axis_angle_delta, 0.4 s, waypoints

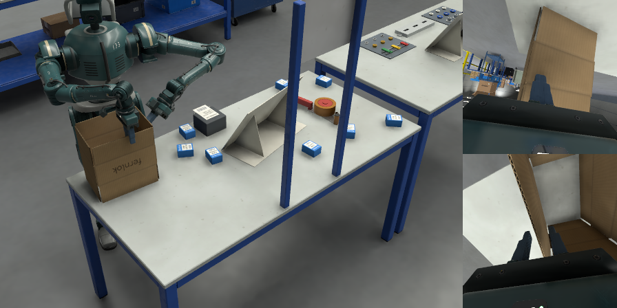R 569 -29 269, 1 1 -100, -99 -12 -1, 35. L 385 80 183, 23 -79 -57, 96 28 0, 0. Base. Camera 2273 -378 1468, -73 33 -60, 42 91 -1

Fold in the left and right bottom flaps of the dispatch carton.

right position: -0.4 -1.3 3.7; rotation: 0.99 0.08 -0.06 1.1; gripper: 4.0
left position: 0.6 1.8 2.3; rotation: 0.96 0.21 -0.20 5.3; gripper: 4.0
base: 0.0 0.0 0.0
